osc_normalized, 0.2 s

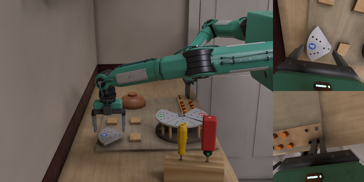R 372 -342 36, 1 1 -100, -6 -100 -1, 10. L 789 103 62, -1 1 -100, -100 7 1, 104. Base. Camera 743 1322 635, -5 -95 -32, -100 6 -2

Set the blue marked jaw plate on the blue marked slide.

[0.000, 0.000, 0.000, 0.000, 0.000, 0.000, 0.99, -0.008, 0.002, -0.061, 0.000, 0.000, 0.000, -0.89, 0.000, 0.000, 0.000]
